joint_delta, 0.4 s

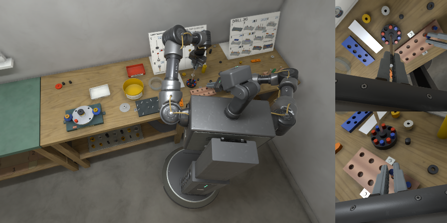R joints 80 29 -117 105 -9 -17 -97, 535 -19 63, 32 70 -64, 91 -42 0, 10. L joints 115 5 -129 85 -56 28 -44, 579 103 196, 0 0 -100, -56 -83 0, 7. Torso joints 746. Base. Camera -361 281 1244, 48 -1 -88, 7 -100 4

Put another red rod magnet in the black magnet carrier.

R514421514490472455563498 L501500500501500500500494 B500500500
